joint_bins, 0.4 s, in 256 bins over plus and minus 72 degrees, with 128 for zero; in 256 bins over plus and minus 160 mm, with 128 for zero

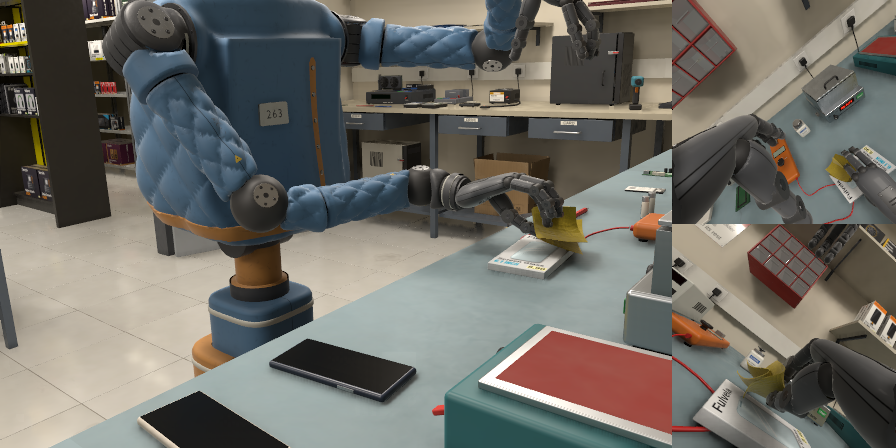R joints 38 -6 -68 75 -56 -65 84, 578 107 58, 76 2 -65, 65 3 76, 22, tips 24 32 125, 24 54 123, 6 87 125, -16 88 121. L joints 84 34 -47 106 55 -109 51, 546 191 328, 0 0 -100, -100 0 0, 96, tips 17 13 122, 29 -106 123, 6 -107 125, -18 -107 121. Torso joints 387. Camera 987 -849 330, -64 72 -25, 75 66 -4

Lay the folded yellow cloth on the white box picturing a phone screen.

130 136 118 137 138 118 130 20 128 128 128 128 128 128 128 128 128 128 128 128 128 128 128 128 128 128 128 255 128 128 128 128 128 128 128 128 128 128 128 128 129
